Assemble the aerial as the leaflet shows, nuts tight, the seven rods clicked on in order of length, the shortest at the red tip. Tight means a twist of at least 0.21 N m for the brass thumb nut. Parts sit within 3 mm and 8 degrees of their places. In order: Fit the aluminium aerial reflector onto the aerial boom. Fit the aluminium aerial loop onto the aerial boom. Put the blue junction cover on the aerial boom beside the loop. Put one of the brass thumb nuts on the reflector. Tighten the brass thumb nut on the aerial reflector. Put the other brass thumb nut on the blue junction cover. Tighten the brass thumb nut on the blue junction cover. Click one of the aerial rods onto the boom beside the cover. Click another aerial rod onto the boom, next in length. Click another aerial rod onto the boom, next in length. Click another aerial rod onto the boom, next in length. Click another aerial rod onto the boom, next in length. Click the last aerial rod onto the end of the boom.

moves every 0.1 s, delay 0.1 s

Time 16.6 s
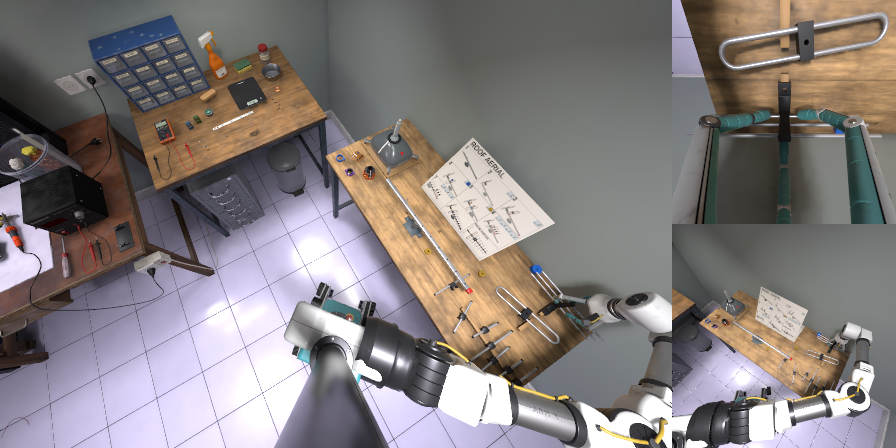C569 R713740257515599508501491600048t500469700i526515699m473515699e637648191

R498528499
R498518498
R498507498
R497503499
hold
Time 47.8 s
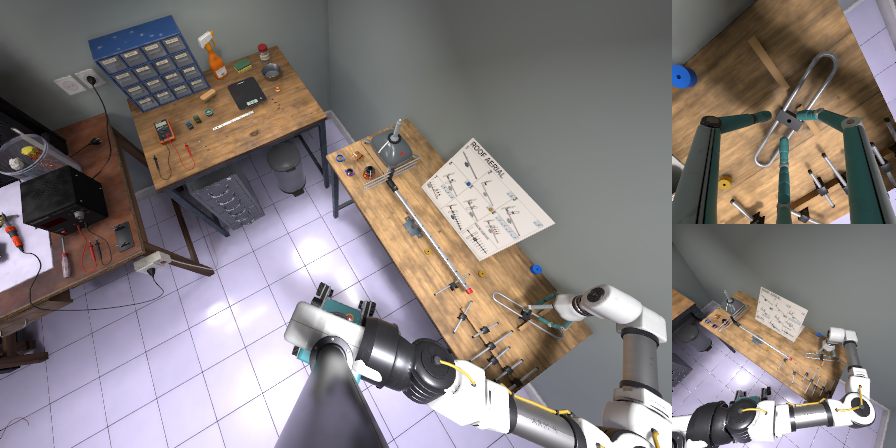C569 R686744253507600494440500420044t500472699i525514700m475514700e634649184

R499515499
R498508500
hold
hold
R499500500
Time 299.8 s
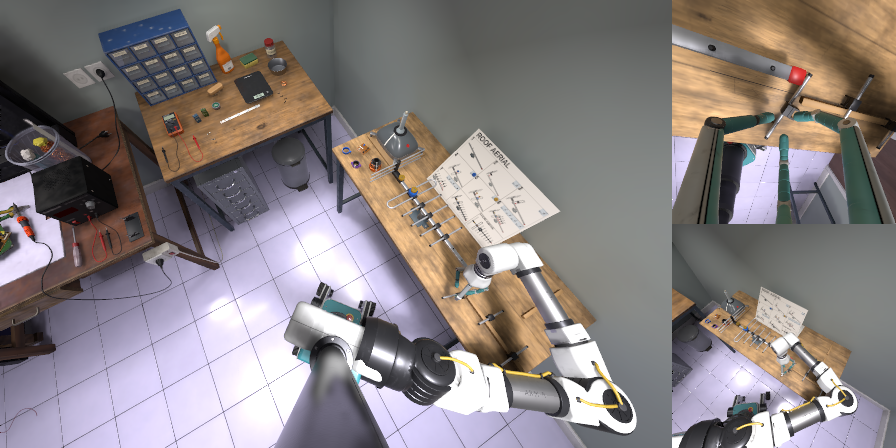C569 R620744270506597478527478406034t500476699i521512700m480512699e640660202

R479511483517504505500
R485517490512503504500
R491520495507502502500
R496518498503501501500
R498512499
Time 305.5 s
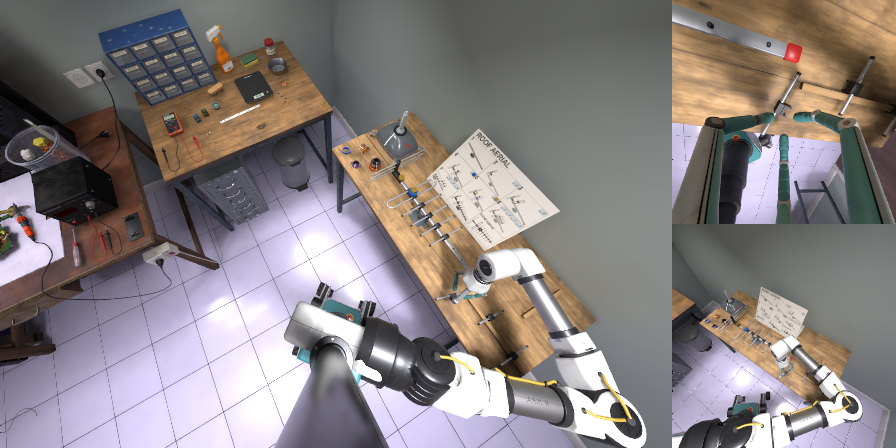C569 R616740268504598479523478405034t500477699i520512700m480512700e639657198

R500508500
hold
R499502500
R499500499500500500500
hold
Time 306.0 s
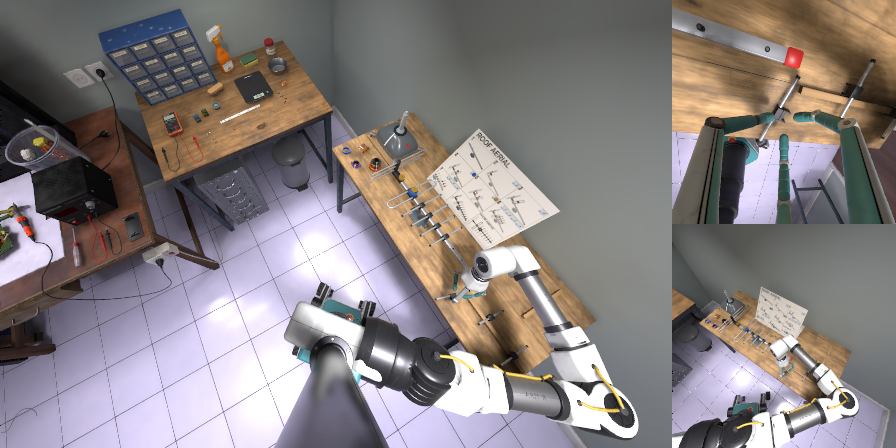C569 R617743268506597476523476406034t500477699i520512700m480512700e640660201

hold
hold
R498510500
R498521500500501500500
R498525499
R499520499
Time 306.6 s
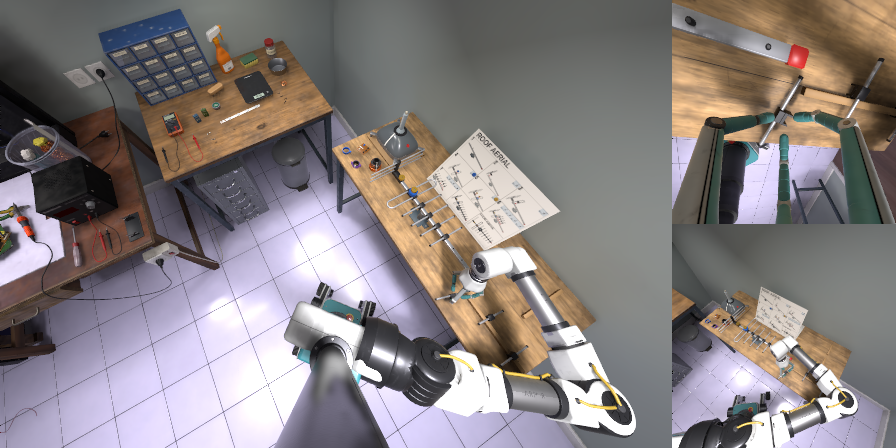C569 R617748268505597476522475406034t500477699i520512700m480512700e640661202

R498512499
R498507500
R499503500
hold
R499500500
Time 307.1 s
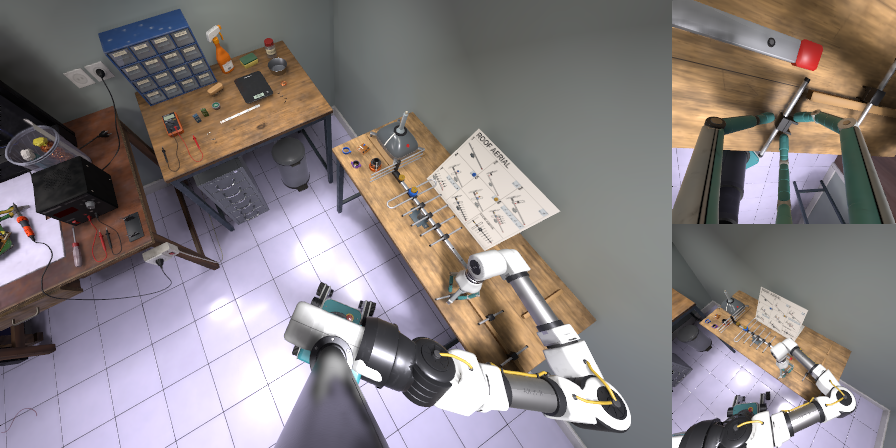C569 R617753268505597476522475406034t500477699i520512700m480512700e640663203

hold
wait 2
Rt500502501i498498500m503498500
Rt500504501i496497500m505497500
Rt500505500i496497500m505497500
Rt500506500i495498500m505497500
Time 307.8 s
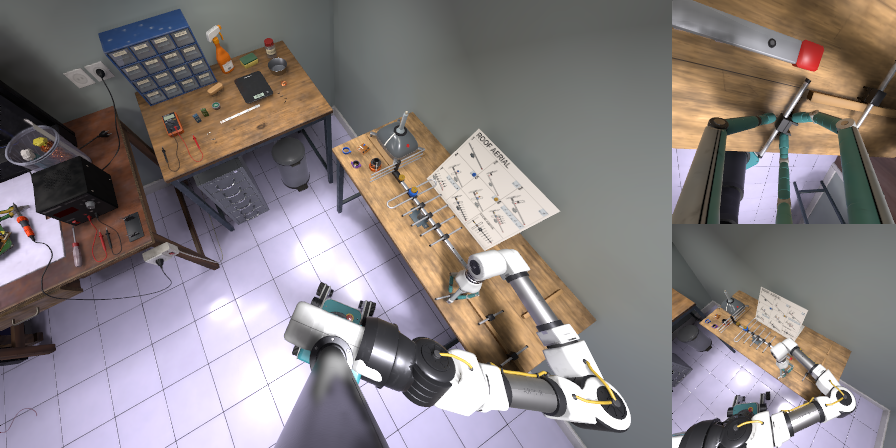C569 R617753268505597476522476406027t500480700i518510700m483510700e640663203

Rt500506500i499500500m501500500
Rt500505500m501500499
Rt500505498i492496497m509495497
Rt500513494i480489492m520488492
Rt500521491i470483487m530483487
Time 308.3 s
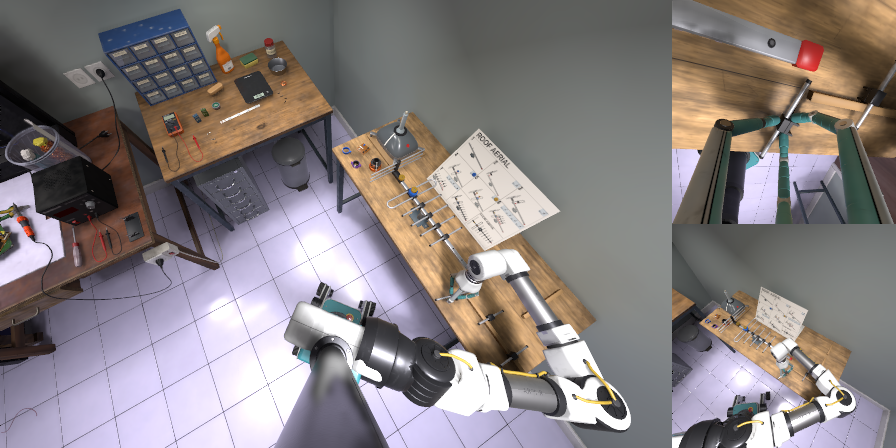C569 R617753268505597476522476406020t500487699i517509699m484508700e640663203

Rt500522491i468483486m533483485
Rt500520492i468484486m533484485
hold
Rt500519493m533485485
Rt500518493
hold
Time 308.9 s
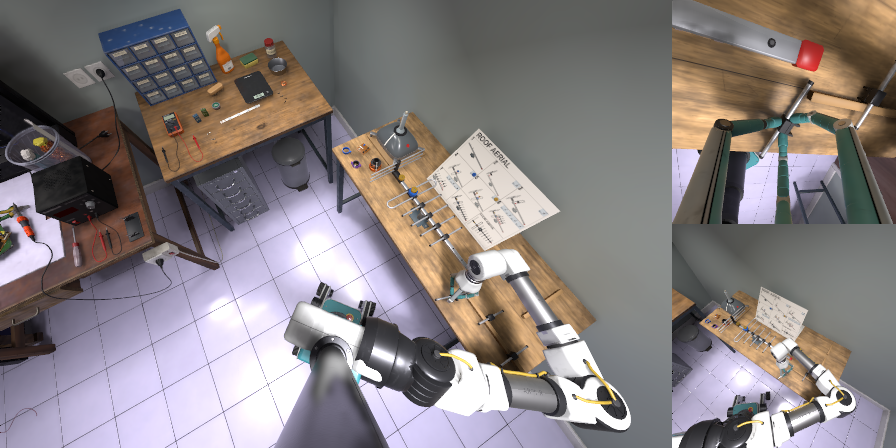C569 R617753268505597476522476406016t500490697i515507699m485507699e640663203

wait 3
R499496500m534486484
R499483500
R501469499502499500500
R507463497508496502500i467486485
R515468494514492504500
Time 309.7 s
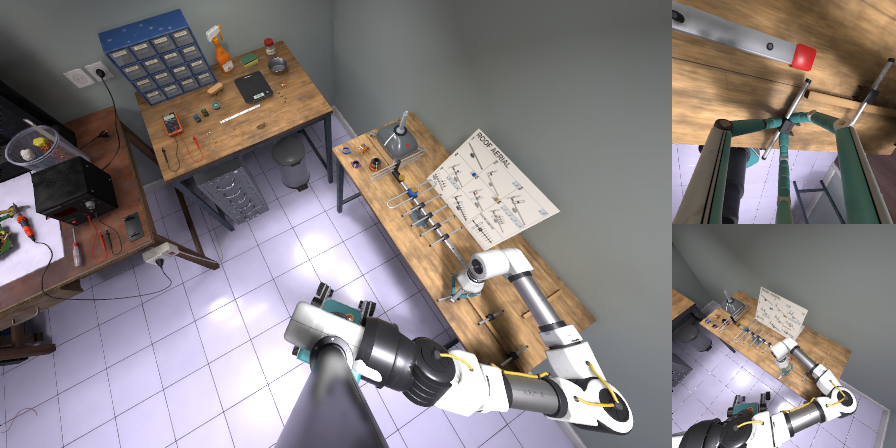C569 R617749268505597477522476405016t500490697i516507699m486508699e640661201

R526480491523488508500e478448432
R534491490529484511500t500517494i466487485m533484484
R539497491533483514500
R542501493533483515500e467473445
R543503499533484516500e478498466
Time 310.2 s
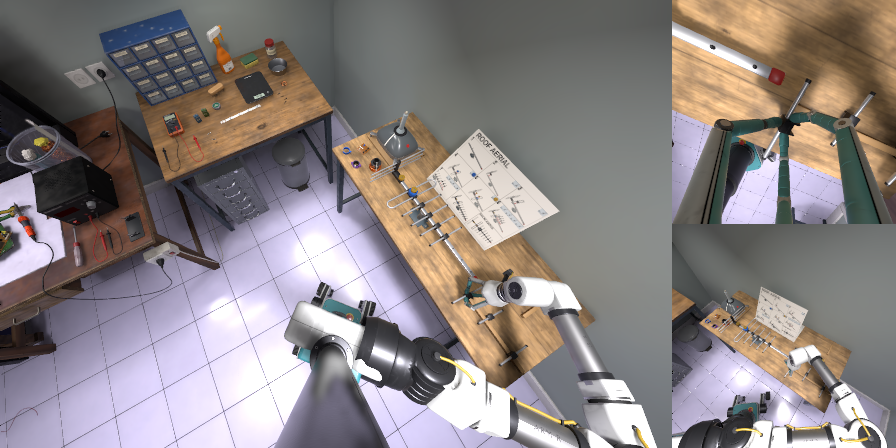C569 R628742268493599510541512409016t500490697i516507699m486508699e631642176

R542505505532484518500t500516494i465487485e492518484
R540507511531484520500e506530504
R538508517531483522500
R535509522529483523500
R533507527527483524500
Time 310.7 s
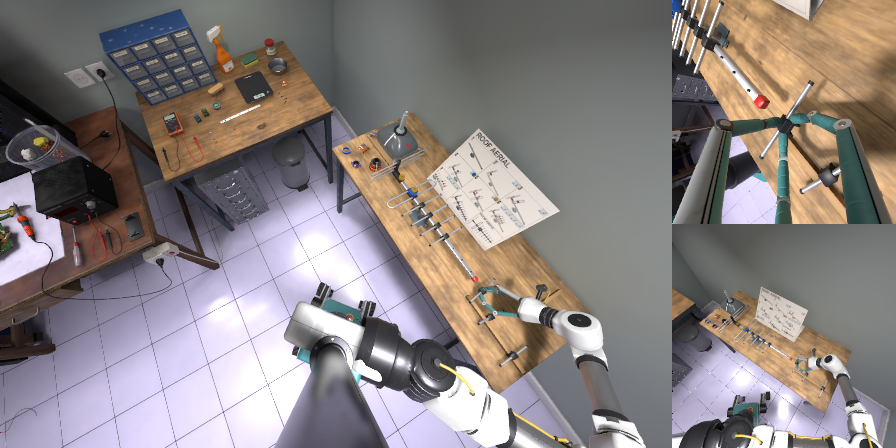C569 R643742272458578547549563439016t500490697i515508699m485507699e628647171

R528508526523485521500m535486484
R521511522518489517500
R512513515512493511500
R503511507t500515495m536487484
R499507503503499502500
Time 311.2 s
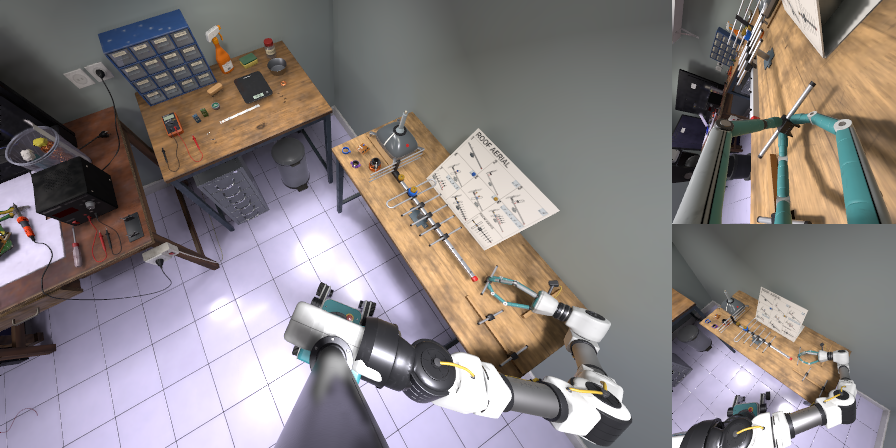C569 R653745282428543555534590473016t500490697i515509699m485507699e638664202

R497503500
R498501499
R498500499m537488483
hold
hold
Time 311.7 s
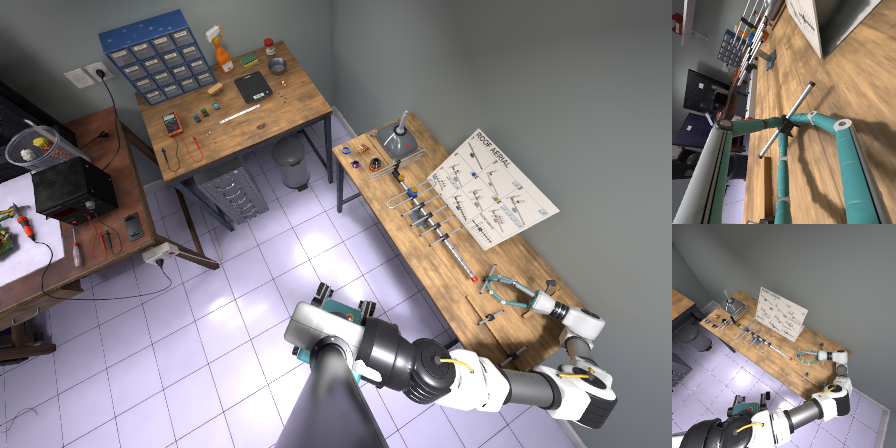C569 R653748283427540555532592476016t500490697i515509699m485507699e639667205

R498502500
R498505500
R497508499
R498507499t500514495i465486484
R498504499
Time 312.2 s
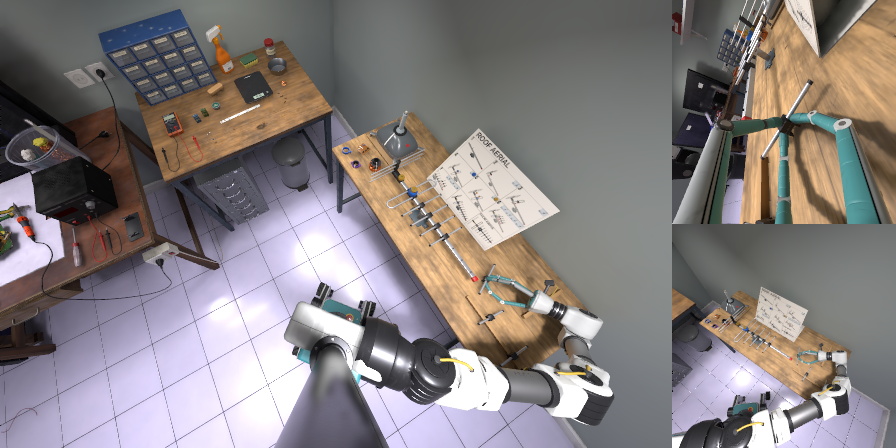C569 R653750283427540555532591476016t500491697i516508699m486508699e639668207

hold
hold
Rt500513496
hold
Rt500510497i473490489m528489488
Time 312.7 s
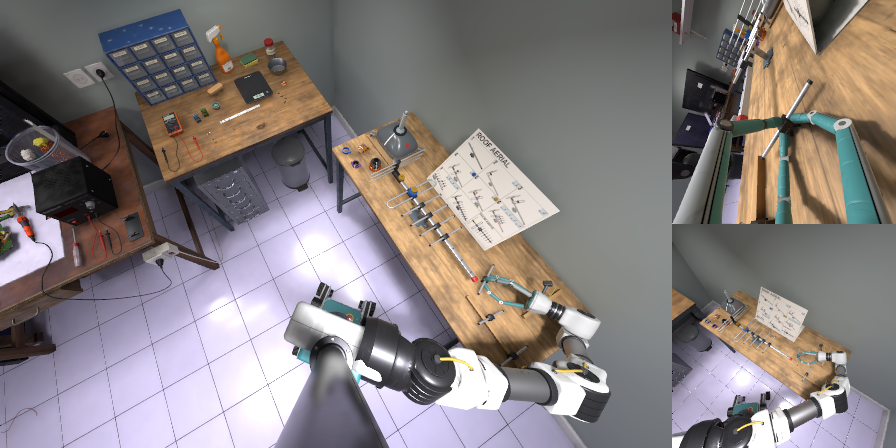C569 R654751283427540555532591476016t500490698i516508699m486508699e639669207

Rt500504499i490497497m510497497
Rt500500499i500501500m500501500
Rt500499499i501501500m499501500
R498499499t500499500i501501500m499501500
Rt500498500i501501500m499501500
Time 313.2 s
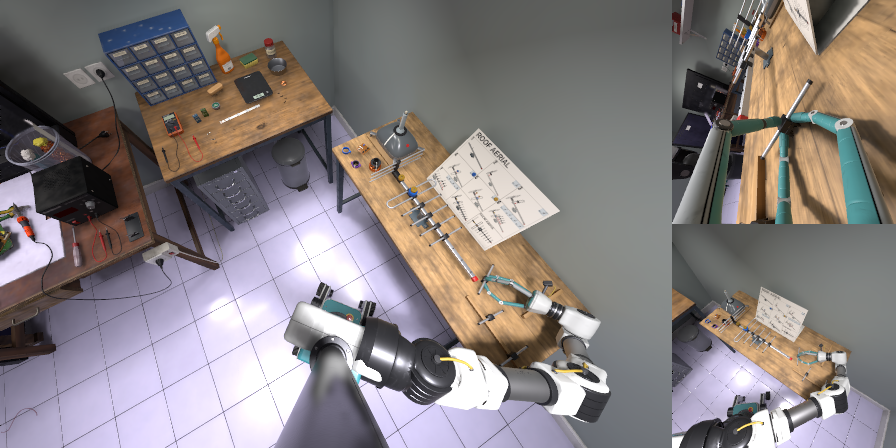C569 R654751283427540555532591476020t500489697i518509700m484509700e639669207

Rt500492501i504502500m496502500
Rt500489501i506504500m494503500
Ri504503500m496502500
Ri500501500
R499497498t500498501
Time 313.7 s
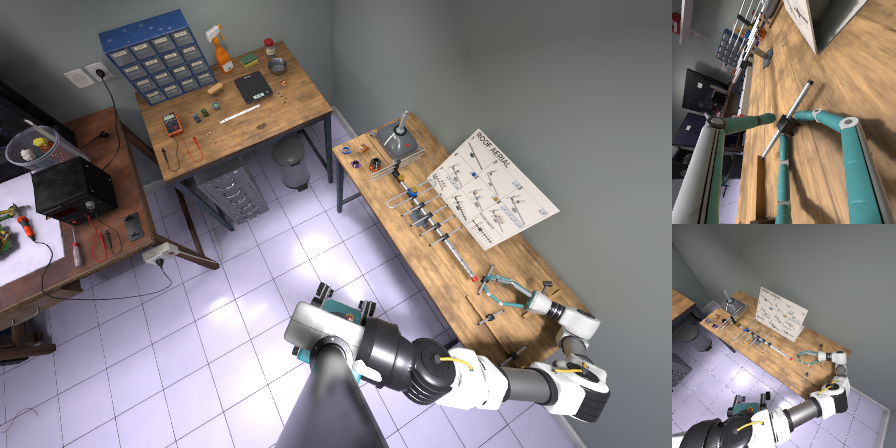C569 R653752283427540555532591476036t500478699i523513700m479512700e639669207

R507492493i498499500
R516487486
R517480486
R511475489499501499500
R503472494496505495500
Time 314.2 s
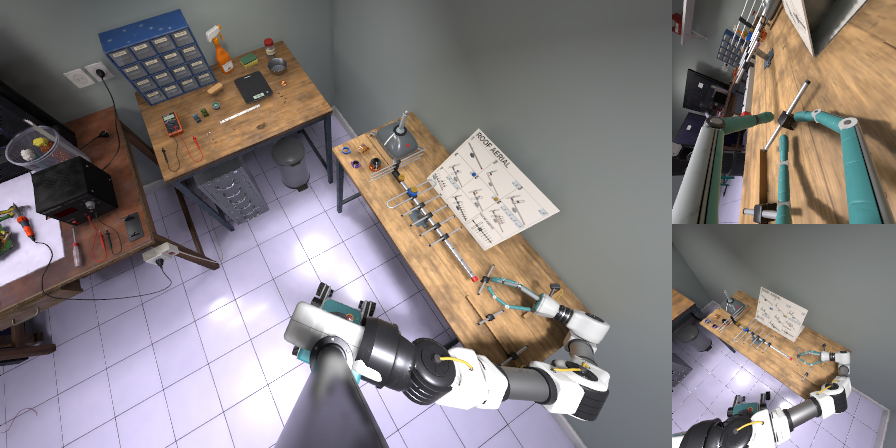C569 R658748280427540555532591476036t500476700i521512700m479512700e639670208

R495473497491511491500
R489478500485518485500
R485483502480524482500
R485486505477528480500
R486487506475529482500e479471457
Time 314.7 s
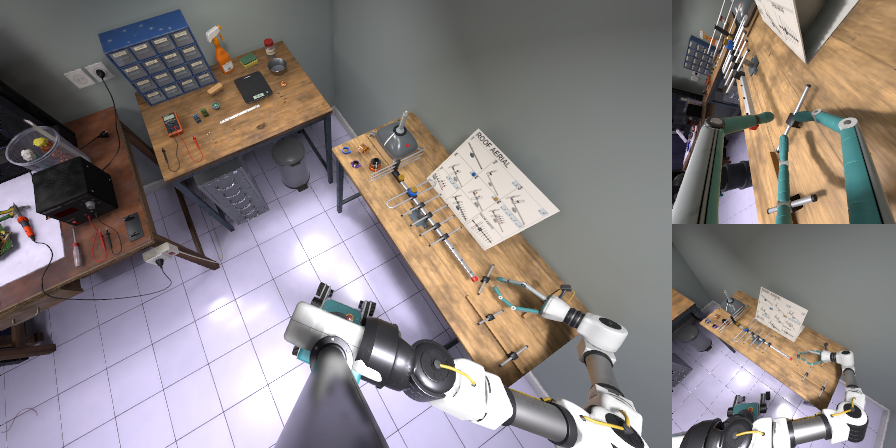C569 R658740279446560559539580454036t500476700i521512700m479512700e634654185

R487488508473529483500e488467480
R487489509472528487500e499468503
R487490510472527490500e507476518
R488491511471527492500e514494529
R490493512468529494500
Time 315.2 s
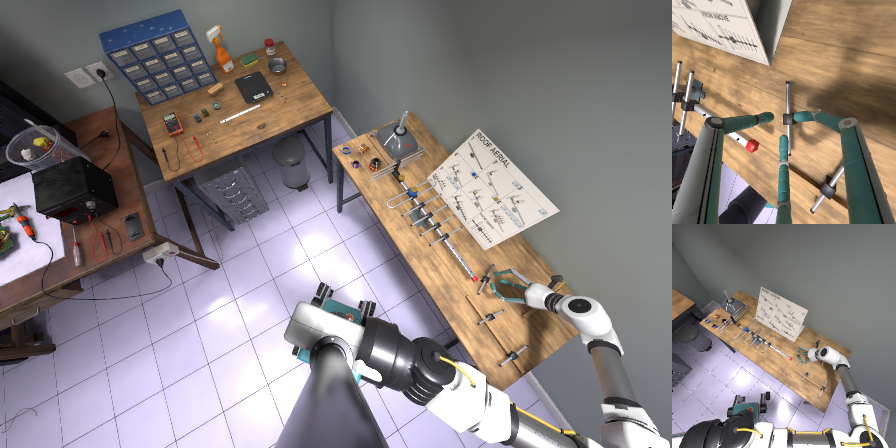C569 R655738282486590541525543413036t500476700i521512700m479512700e630640176

R493496511468530496500
R497503509474525498500
R498510505482517499500
R498511502490509500500
R498508500
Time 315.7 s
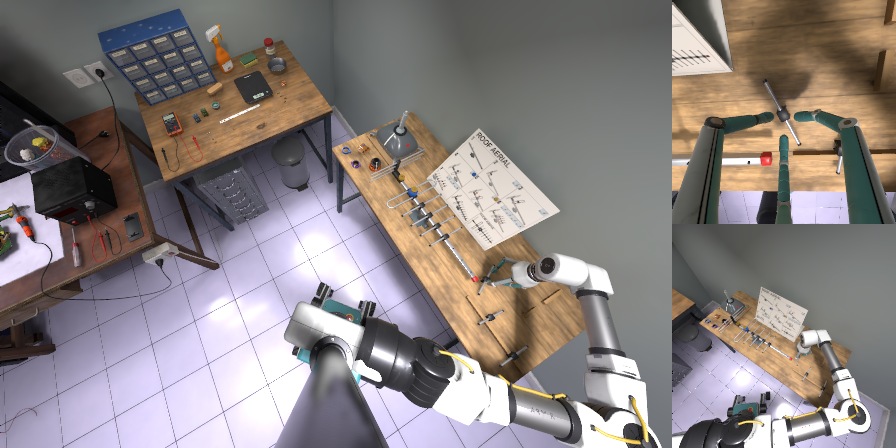C569 R653739283500600504490504401036t500476700i521512700m479512700e638653193

R498504500
R498502499
hold
hold
hold
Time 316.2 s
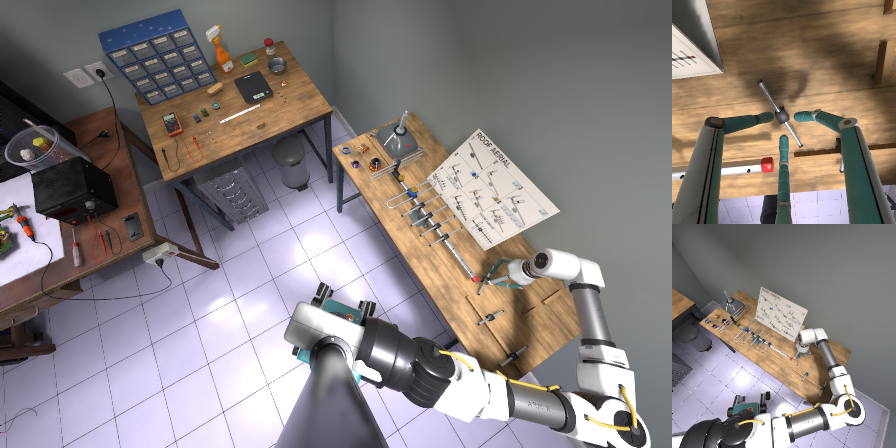C569 R653742283500600500487500401036t500476700i521512700m479512700e638656196

R498511501
R498522502500499500500
R498524502
R498517501
R498508500
R498503499
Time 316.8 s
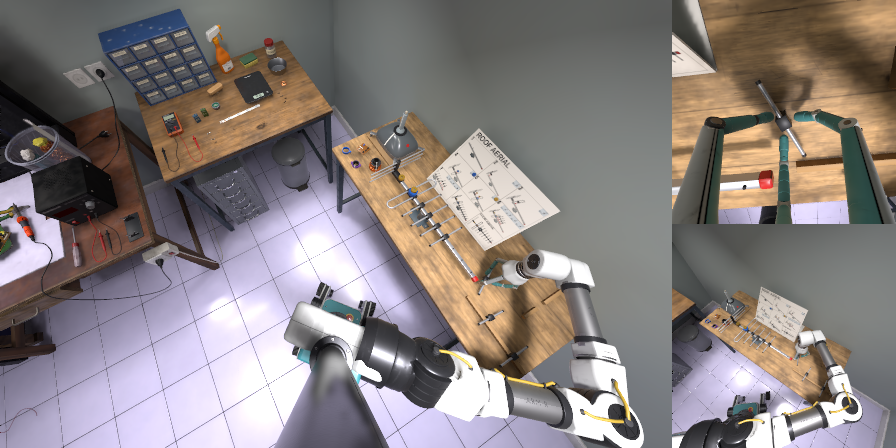C569 R653749283499600500488500401036t500476700i521512700m479512700e638659197

hold
hold
R499499500
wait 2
Rt500505500i495497500m505497500
hold
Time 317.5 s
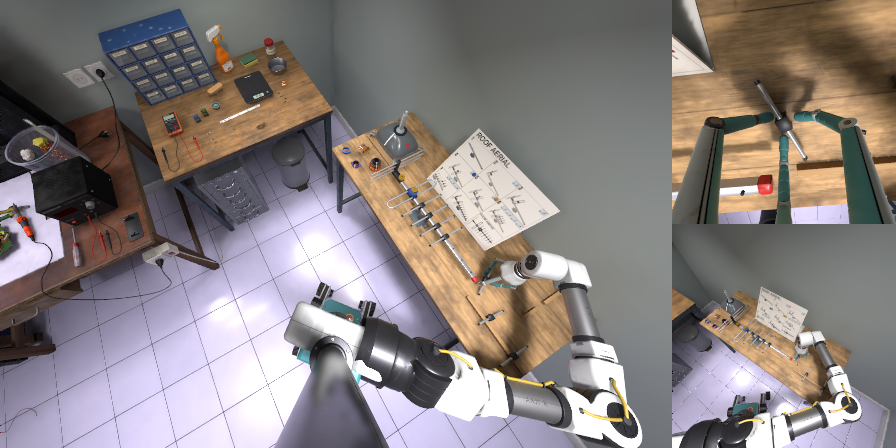C569 R653751284500600500488500401036t500476700i521512700m479512700e639659197

Rt500505500i495497500m505497500
Rt500505500i495497500m505497500
Rt500501500i495497500m501500500
Ri495497500
Rt500507498i494496498m508495497
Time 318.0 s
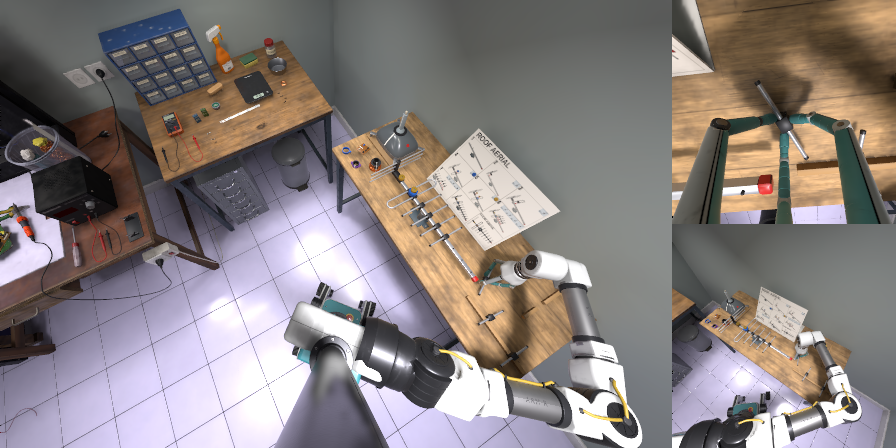C569 R653751284500600500488500401024t500481700i514508700m483510700e639659197

Rt500517495i484491493m521487492
Rt500526490i473485486m531482486
Rt500526489i470483484m532480484
R499488499t500525490i471483485
R499470499t500523491m531479484
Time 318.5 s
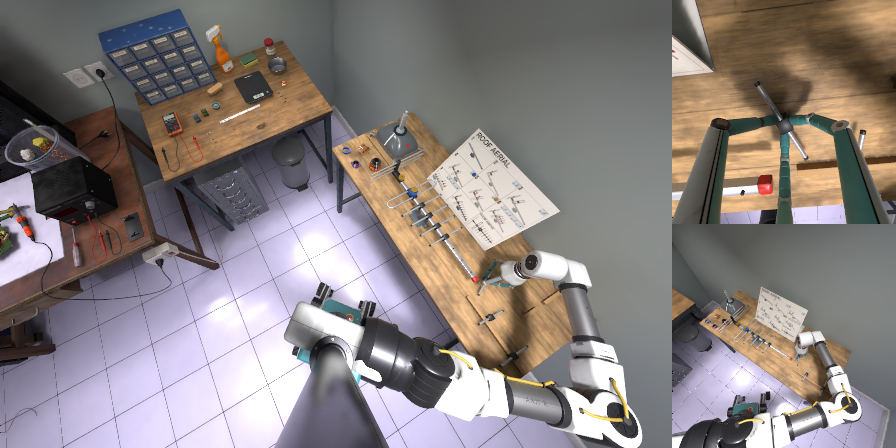C569 R653751284500600500488500401019t500484698i511508699m485510700e639659197

R495453502500501500500
R488446508500503500500
R477451517500507500500
R465462528500512500500
R454475537500516501500e505520534
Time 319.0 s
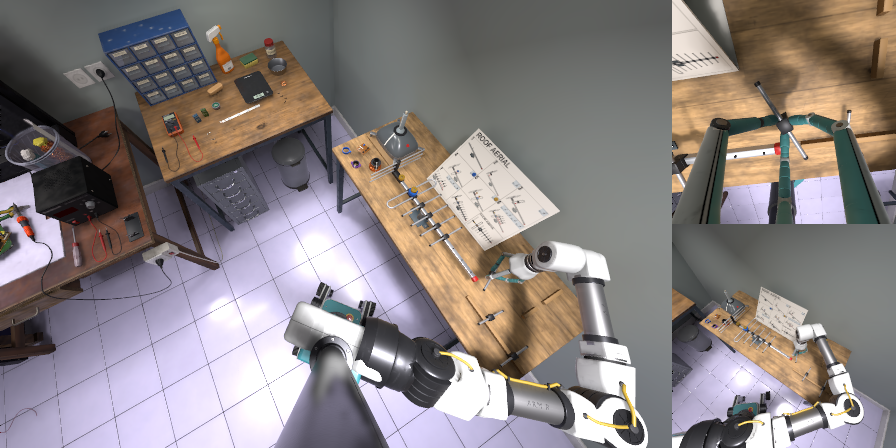C569 R648732287500600500482500402019t500484698i511507699m485510700e639657198

R446483544501518501500e504524543
R444488545501519501500e503523547
R445491544501518501500m530478484
R453495537501516501500
R465501527501512501500
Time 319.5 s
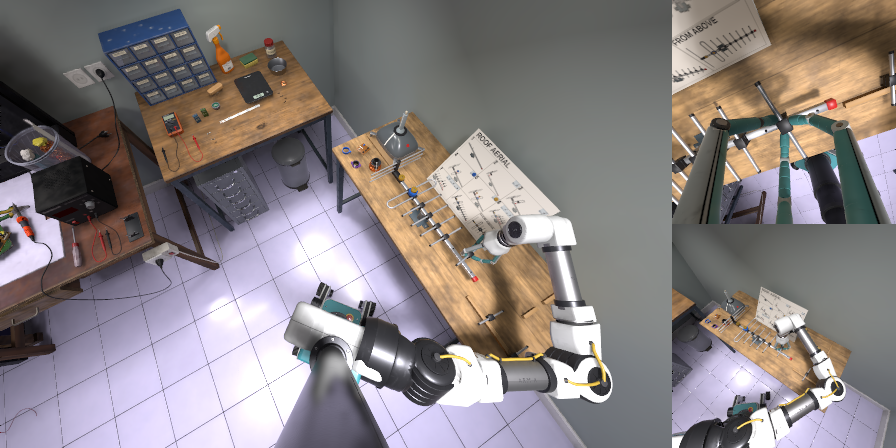C569 R626725306499600502456501410019t500484698i511507699m485510700e641667216

R478507515
R489510506500503500500
R496508502
R498505500
hold
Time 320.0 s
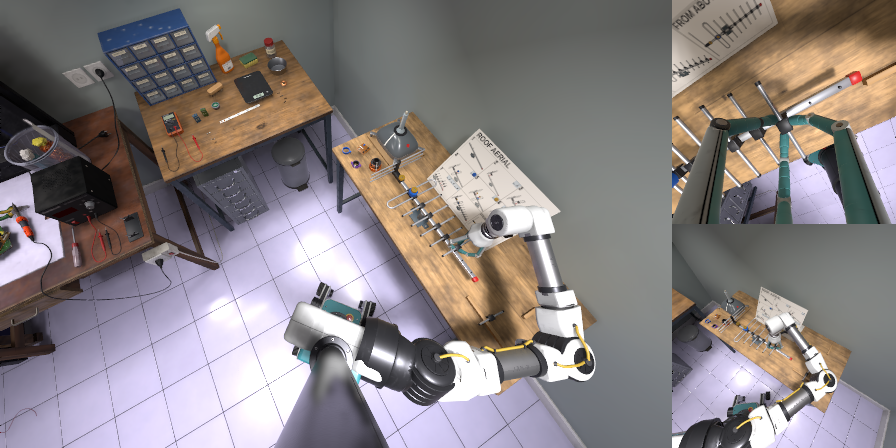C569 R619729312499600502449501414019t500484698i511507699m485509700e640671225

R499500500501500500500
R499499500
hold
R498498499500500500500
hold
R499502500
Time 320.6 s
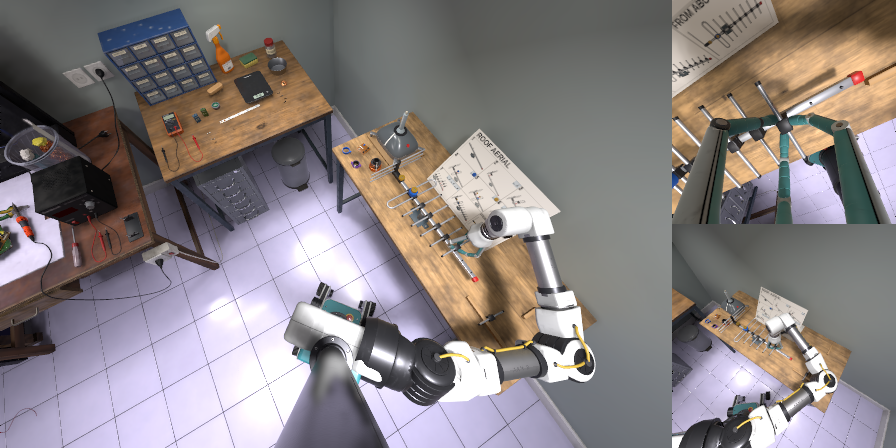C569 R619729312498600503448501414019t500484698i511507699m485509700e640672225

R499508502499500501500
R499513502
R499514502499500501500
R498511500
hold
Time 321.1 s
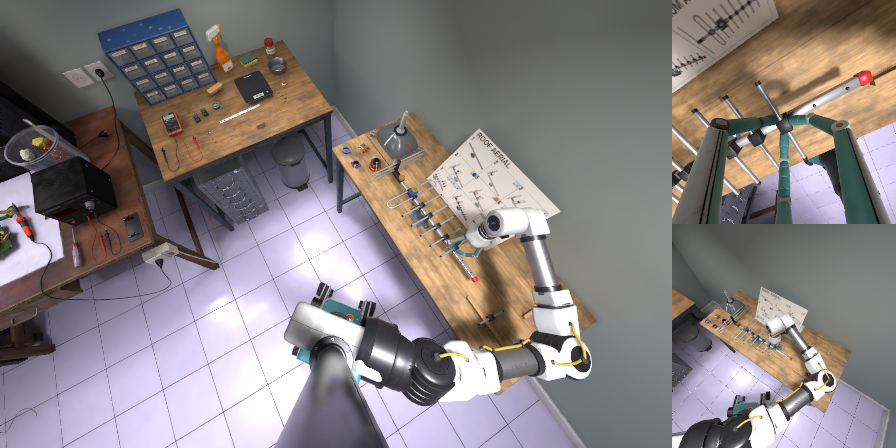C569 R619734313497600501449500414019t500484698i511507699m485509699e639673226

hold
hold
R499506499
R499511499
R499511499
R499509499
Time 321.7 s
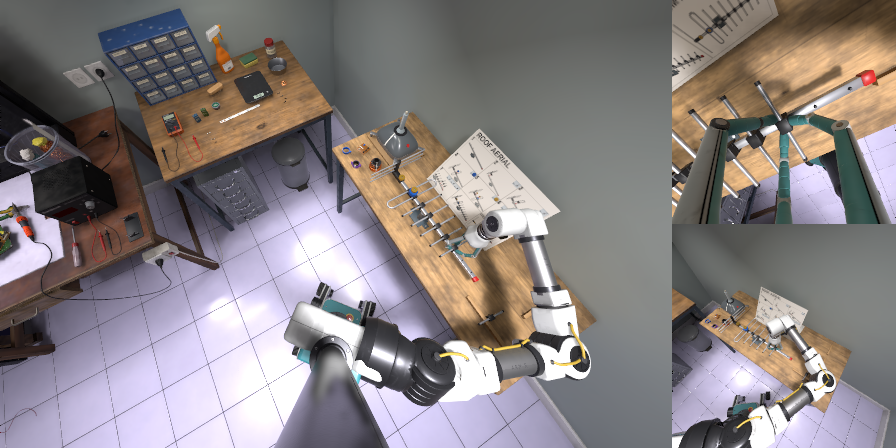C569 R619735313497600502448500414018t500484698i511507698m485509699e640674226

R499502500t500525491m531481486
R499496500
R499495500
hold
R498496499
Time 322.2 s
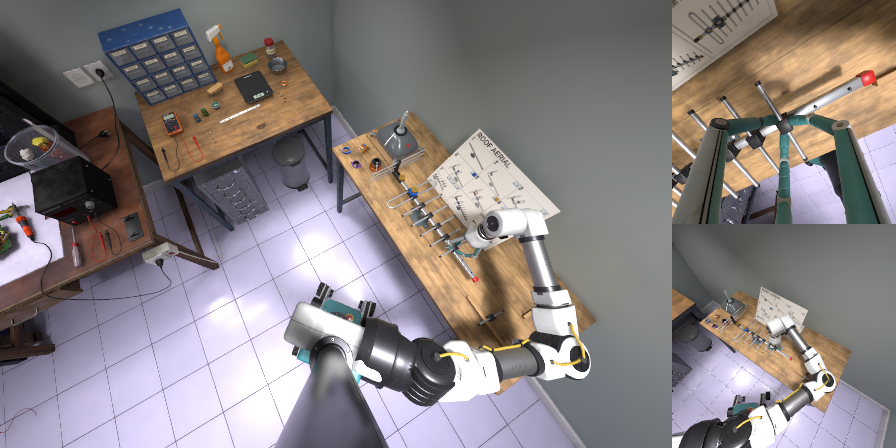C569 R619735313497600501449500414019t500484698i511507698m485510699e639674226

hold
hold
Rt500512496i485491494m517490494
Rt500501500i500500501m500500501
Rt500499500i501500500m499500500
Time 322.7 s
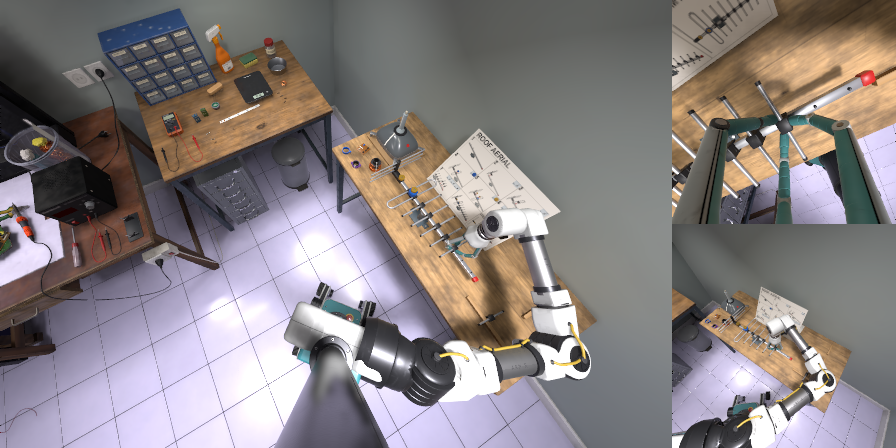C569 R618735312497600501449500414020t500483698i511507699m484510700e639673225

Rt500499500i501501500m499501500
Rt500499499i501501499m499501499
Rt500498499i501501499m498501499
Rt500494500i506503500m496502499
Rt500494501i506503501
Rt500497501i505502501m498501500
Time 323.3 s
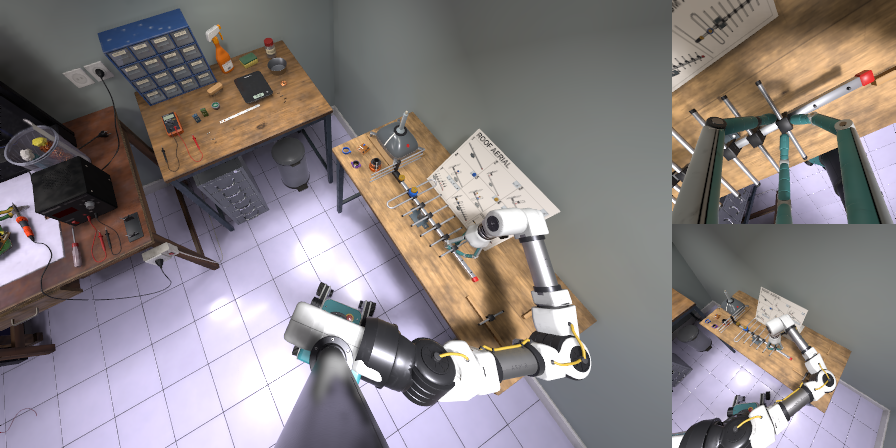C569 R618734313497600502448500414029t500479698i515510699m481512699e639673226

hold
R499492498i502500500m500499500
R500480496
R504475487
R510481474
